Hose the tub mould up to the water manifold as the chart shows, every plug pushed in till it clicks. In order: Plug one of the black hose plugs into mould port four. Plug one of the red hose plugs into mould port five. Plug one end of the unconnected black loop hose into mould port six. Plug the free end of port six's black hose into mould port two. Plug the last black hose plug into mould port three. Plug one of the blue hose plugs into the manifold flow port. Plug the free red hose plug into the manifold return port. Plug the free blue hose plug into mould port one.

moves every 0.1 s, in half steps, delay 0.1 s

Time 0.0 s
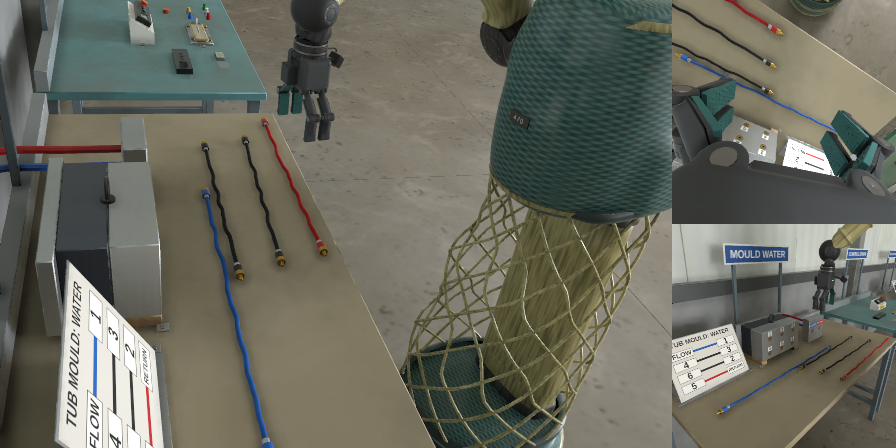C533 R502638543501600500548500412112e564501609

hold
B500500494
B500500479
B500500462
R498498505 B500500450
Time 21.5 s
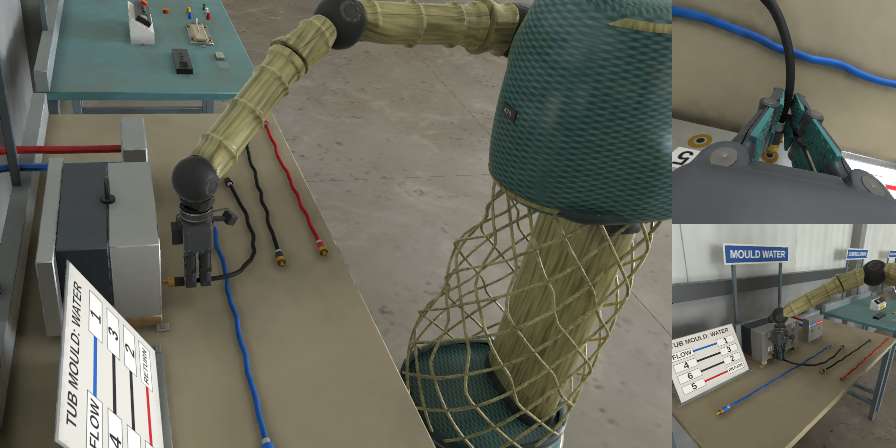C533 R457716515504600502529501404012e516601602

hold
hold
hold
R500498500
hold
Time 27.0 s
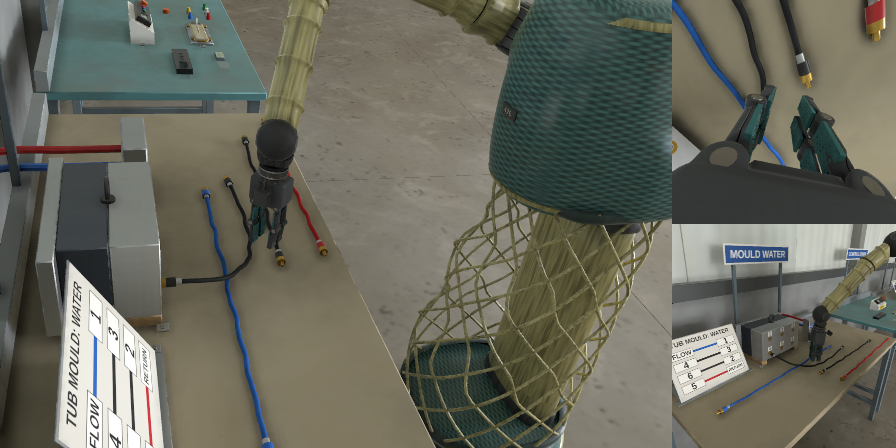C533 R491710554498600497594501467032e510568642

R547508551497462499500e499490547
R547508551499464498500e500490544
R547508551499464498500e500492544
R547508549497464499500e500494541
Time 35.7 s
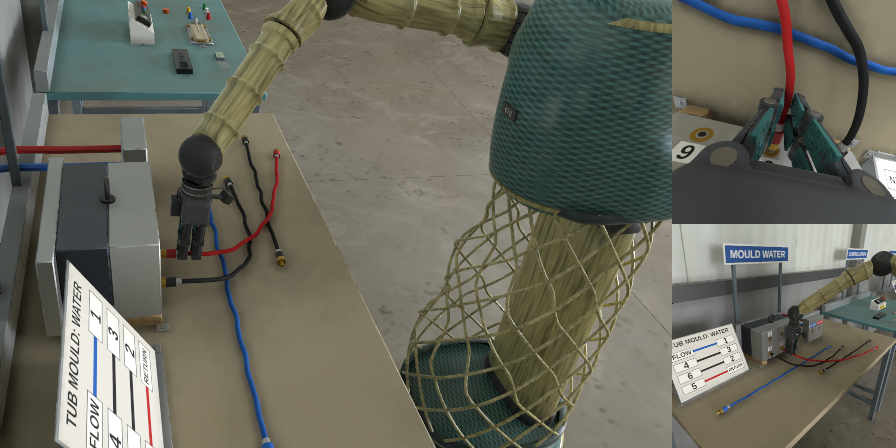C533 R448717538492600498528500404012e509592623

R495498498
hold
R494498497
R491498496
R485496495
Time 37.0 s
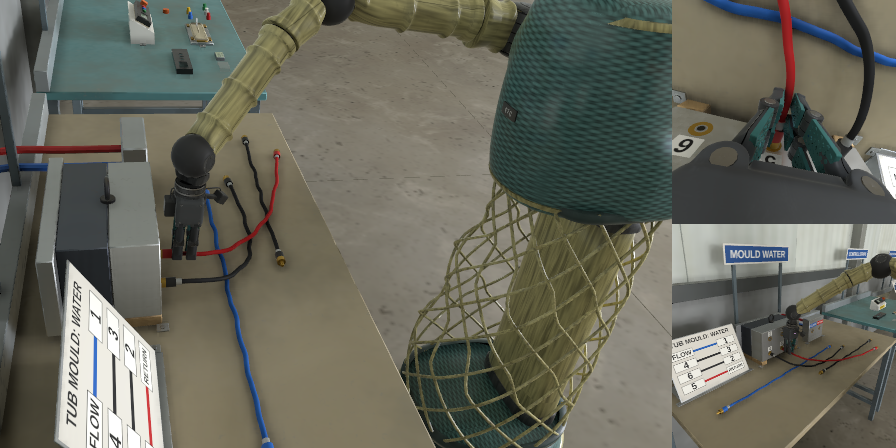C533 R446717538493600498528500404012e509594621

R505498502
Re498494508
hold
hold
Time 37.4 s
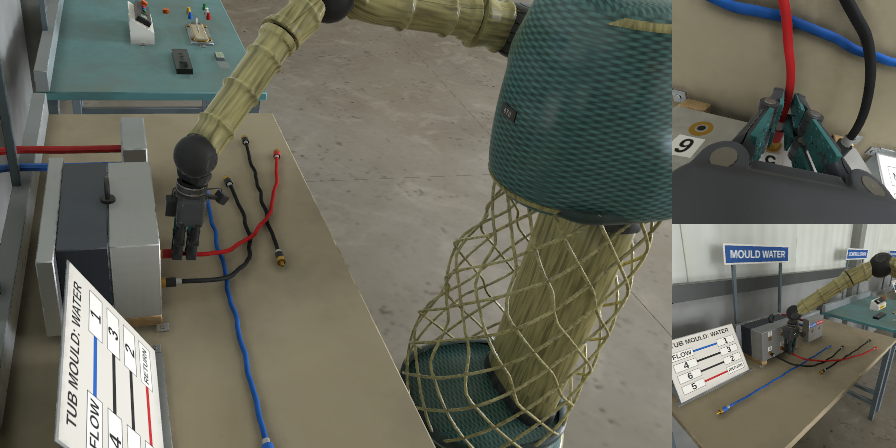C533 R446717538491600498529500404012e509593622

hold
R505498502500500500520
hold
hold
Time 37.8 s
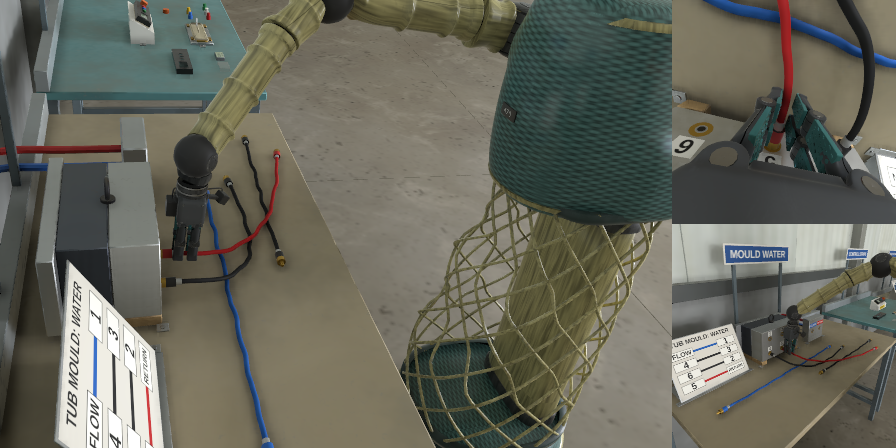C533 R446716538491600497529500404033e509593623

hold
hold
hold
R502498499
hold
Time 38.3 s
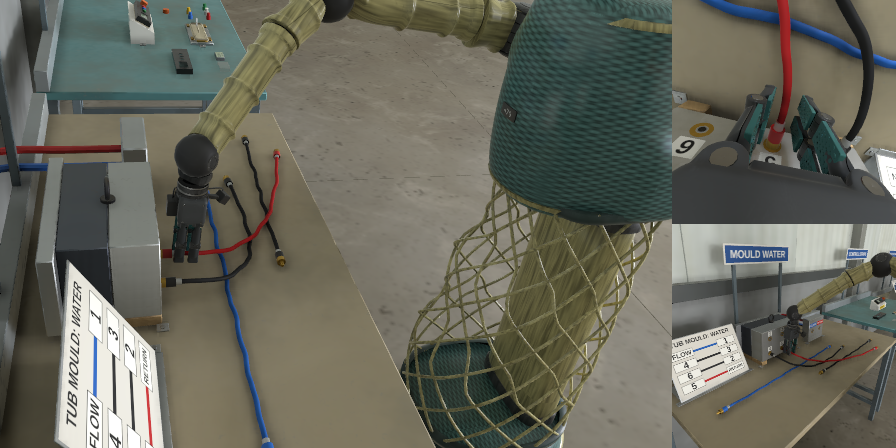C533 R446717538491600497529500404032e509593623

hold
R504482500
R510462506
R515446522500502500500
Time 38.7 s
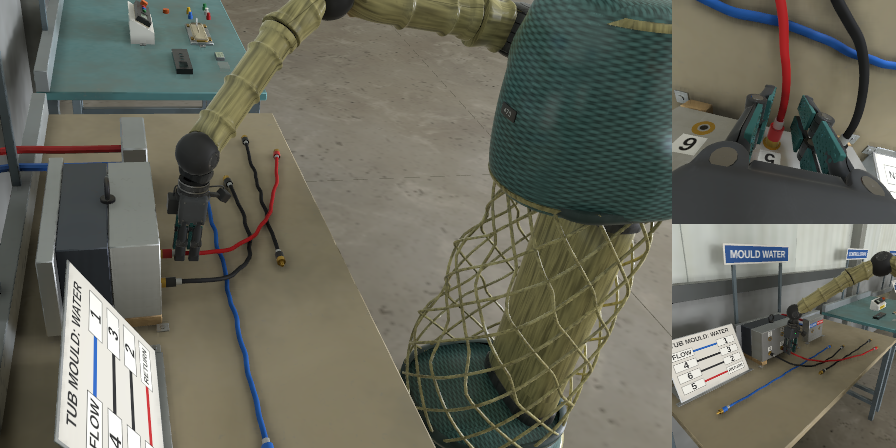C533 R447713538491600497528500404032e509589624

R519446542500506500500
R513466568500516500500e498446557
R510490591501524497500e496458566
R508504603501530497500e497464568
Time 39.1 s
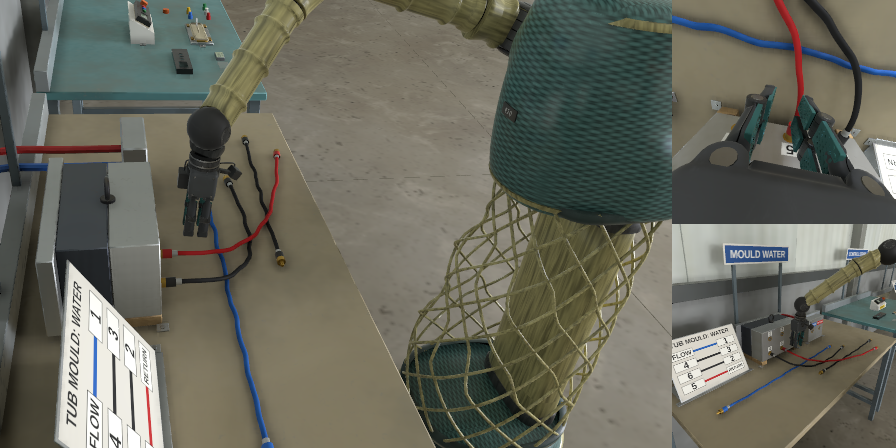C533 R450705552491600498518500402032e509577635

R510506607499532498500
R511506609500534500500
R510504607500534500500e506464559
R510506607501534497500e506470559
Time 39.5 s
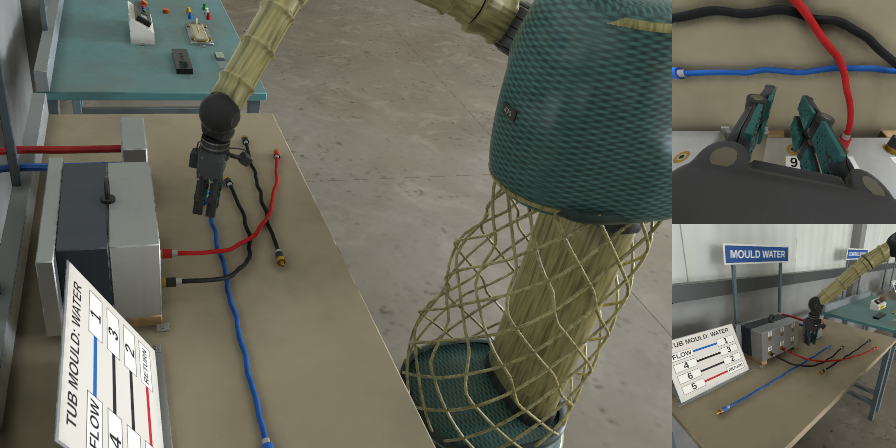C533 R453706576490600500492499400032e510568649

R509508610501534497500e508472558
R508506611500536500500e509470557
R510506607500534500500e510474554
R508504608502534499500e512476553
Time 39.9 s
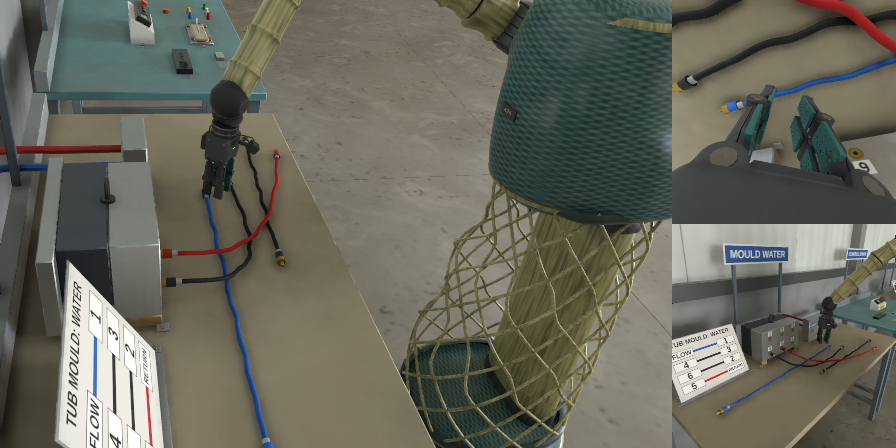C533 R455708600491600502466499406032e512561662

R510506607502534499500e513478550
R509506605500534500500e513478550
R510506607500534500500e514482552
R510504607502534499500e514484552
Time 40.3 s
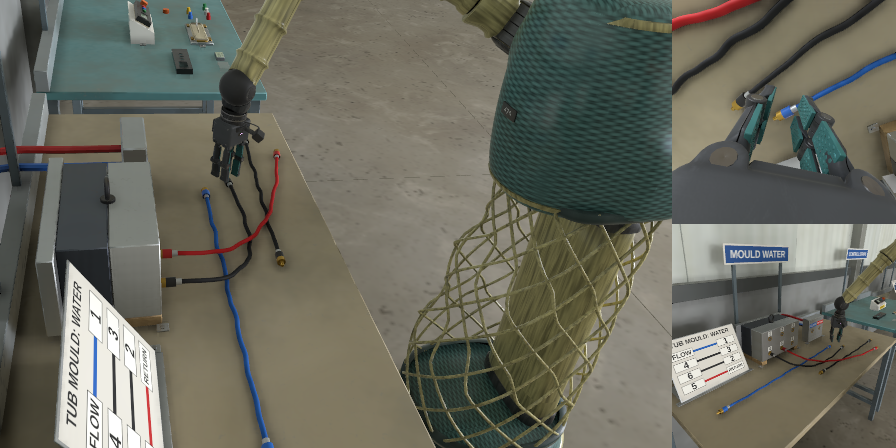C533 R457709624492600504443499418032e515557674

R510506607502534499500
R507504606500534500500
R510506607500534500500e517492555
R510504607500534500500e516496557
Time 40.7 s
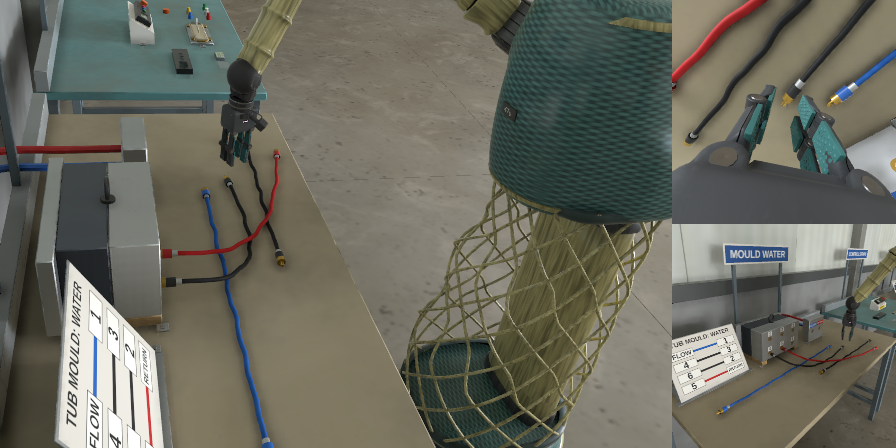C533 R459711648493600506424499436032e518554685

R511506609502534499500e517496555
R510506607502534499500
R510506607500534500500
R509506605500534500500e518502556
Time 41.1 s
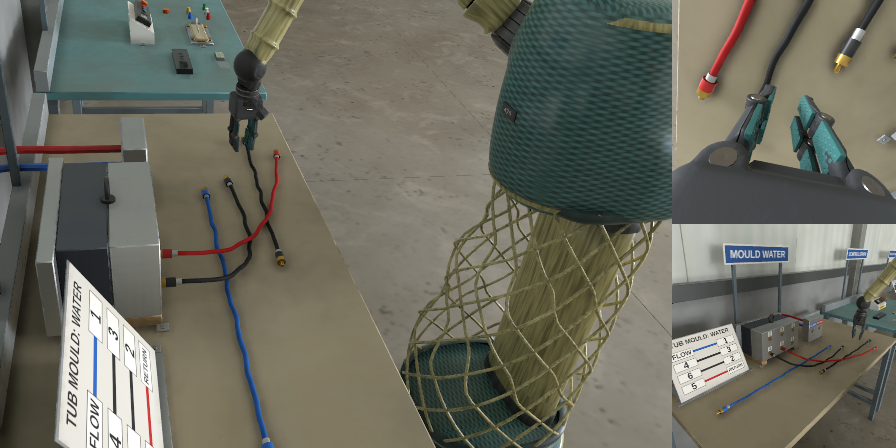C533 R461712672495600507409499458032e522553698

R511506604500532500500e519506558
R509512596502524499500e517510550
R508520578502514499500
R504526548
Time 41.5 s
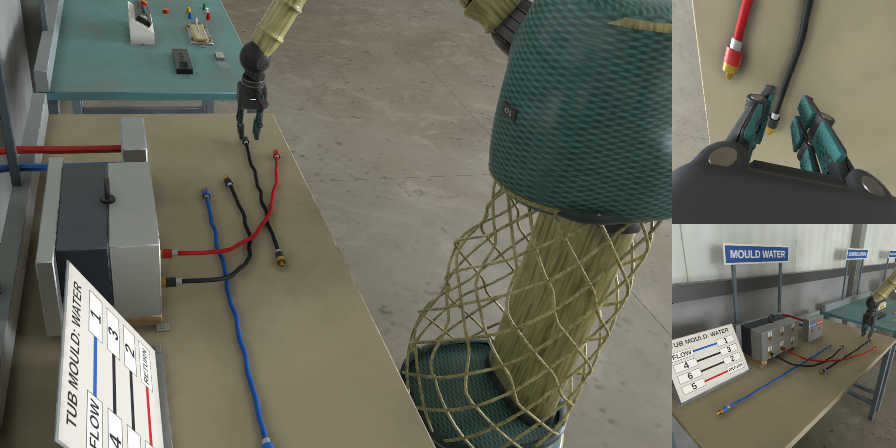C533 R463715693497600508403499475032e526556710

R503526521500502500500
R500516504
hold
R501498497
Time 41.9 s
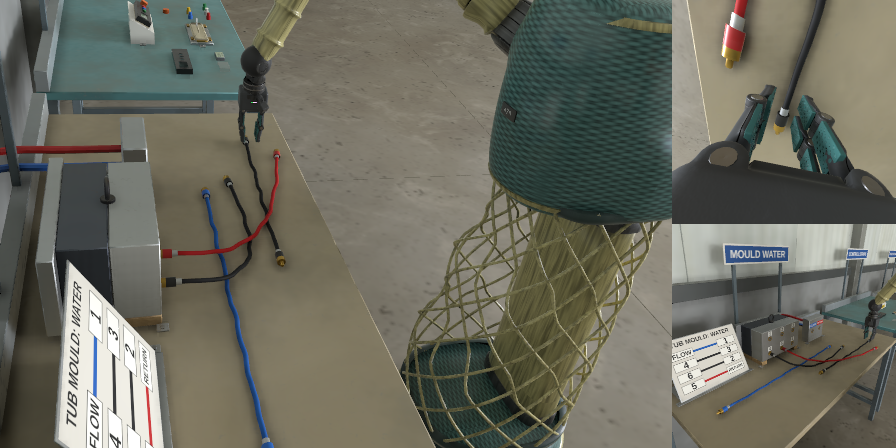C533 R463719696497600508403499476032e525559711

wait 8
R502498499
hold
hold
R498512497501500502490
